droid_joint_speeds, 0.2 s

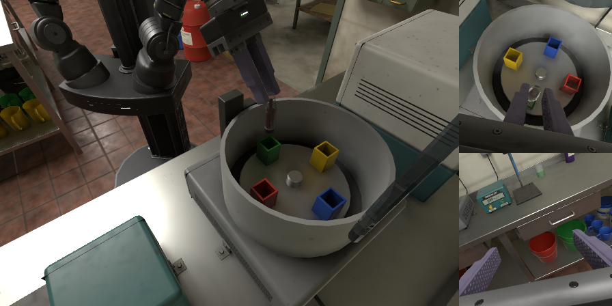R joints 31 -32 -22 146 50 63 64, 346 -267 1079, 72 57 -40, 57 -81 -12, 110. L joints -52 -11 -62 89 -56 70 48, 454 568 1182, 28 48 -83, 84 -54 -4, 21. Torso joints 539. Camera 838 570 1445, -65 -13 -75, -16 99 -3

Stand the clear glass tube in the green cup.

[0.00, 0.00, 0.00, 0.00, 0.00, 0.00, 0.00, 0.00, 0.09, -0.09, -0.08, 0.24, -0.05, -0.23, 0.28, 0.86, 0.000]
